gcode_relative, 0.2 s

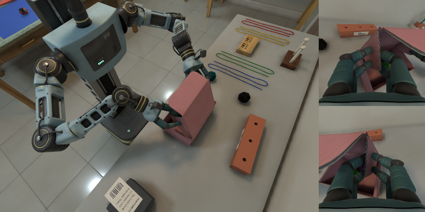R 592 -100 144, 83 28 -48, 21 -96 -18, 0, tips 19 -9 131, 19 6 129, -19 5 130, -19 -9 131. L 592 95 145, 77 -46 -44, -37 -89 28, 0, tips 19 8 131, 19 -7 130, -19 -7 130, -19 8 131. Base. Camera 719 -317 688, -35 37 -86, 80 59 -7

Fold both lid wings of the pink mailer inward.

T1 G91 G1 X-6.4 Y-0.9 Z-9.3 A-2.7 B-6.7 C-1.1 S0.4
T2 G91 G1 X-7.2 Y1.9 Z-10.5 A1.5 B-6.8 C-2.3 S0.0
